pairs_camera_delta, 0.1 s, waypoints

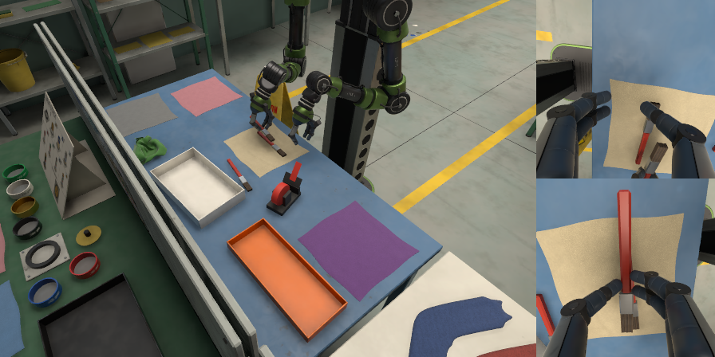R -27 -221 1435, 3 69 73, 83 -42 36, 11, tips 0 -13 145, 12 14 146, -12 16 146. L 134 -161 1353, 3 69 72, -78 46 -41, 39, tips 0 29 145, 12 -28 146, -12 -28 146. Base. Camera 944, -3 -69 -72

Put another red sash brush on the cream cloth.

R: position x=+30 y=+34 z=-20 rotation rx=-0.7 ry=-3.4 rz=-3.4 grip=-11 thumb thumb_x=+0 thumb_y=+14 thumb_z=-6 index index_x=+0 index_y=-10 index_z=-3 middle middle_x=+0 middle_y=-11 middle_z=-4 | L: position x=+29 y=+11 z=-12 rotation rx=-0.2 ry=-1.6 rz=-1.7 grip=-1 index index_x=+0 index_y=+1 index_z=+0 middle middle_x=+0 middle_y=+0 middle_z=+0 | base forward=+0 left=+0 turn_left=+0.0
